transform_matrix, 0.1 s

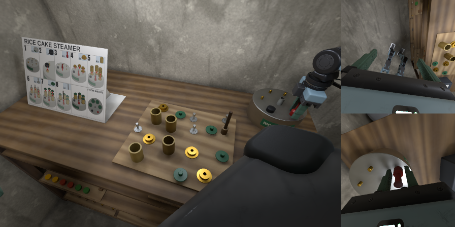R 253 -683 100, 0 0 -100, -56 83 0, 35. L 376 163 291, 0 0 -100, 27 -96 0, 110. Base. Head -36 45. Camera 170 -48 535, 57 -42 -71, -59 -81 0
right matrix: -0.831 -0.556 0.000 0.253 -0.556 0.831 0.001 -0.683 -0.001 0.001 -1.000 0.100; gripper: 0.035
left matrix: 0.963 0.270 -0.004 0.376 0.270 -0.963 -0.002 0.163 -0.004 0.001 -1.000 0.291; gripper: 0.110
base: 0.000 0.000 0.000
head: -0.630 0.786

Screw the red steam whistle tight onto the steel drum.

right matrix: -0.458 -0.889 0.000 0.253 -0.889 0.458 0.001 -0.683 -0.001 0.001 -1.000 0.101
head: -0.629 0.786
